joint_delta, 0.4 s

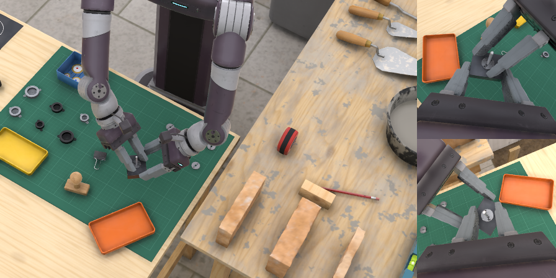R joints -24 57 33 44 64 33 80, 572 162 123, 19 62 -76, 95 -30 0, 33. L joints 18 47 42 64 81 49 35, 559 180 107, 41 -65 -64, -84 -54 0, 60. Torso joints 766. Camera 1377 569 1661, -52 -15 -84, -41 90 10

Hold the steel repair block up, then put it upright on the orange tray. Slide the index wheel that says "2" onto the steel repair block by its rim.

R501491506506502500496505 L502498502501502505496490
